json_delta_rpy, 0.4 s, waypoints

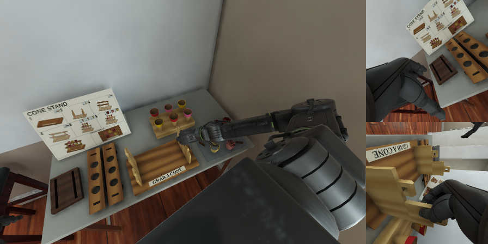R 427 -255 173, 70 -9 -71, 13 99 0, 4, tips 13 31 105, 20 47 105, 6 47 106, -8 36 47, -18 35 43. L 377 349 262, 0 0 -100, -100 0 0, 81, tips 13 10 103, 18 -89 104, 3 -89 105, -11 -90 102, -24 -88 86. Base. Head -34 52. Camera 114 -43 775, 51 -35 -78, -57 -82 0

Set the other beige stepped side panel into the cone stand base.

{"right": {"position": {"x": -0.2, "y": -3.7, "z": -11.9}, "rotation": {"roll": 0.5, "pitch": 0.2, "yaw": 0.0}, "grip": 0.00, "thumb": {"thumb_x": 0.0, "thumb_y": 4.0, "thumb_z": -1.0}, "index": {"index_x": -1.0, "index_y": -2.0, "index_z": -1.0}, "middle": {"middle_x": 0.0, "middle_y": -2.0, "middle_z": -1.0}, "ring": {"ring_x": -0.1, "ring_y": 0.2, "ring_z": -0.3}, "little": {"little_x": 0.3, "little_y": 0.0, "little_z": 0.1}}, "left": {"position": {"x": 0.0, "y": 0.8, "z": -0.3}}, "base": {"forward": 0.1, "left": 0.3, "turn_left": 0.0}, "head": {"pan": 0.2, "tilt": 0.0}}
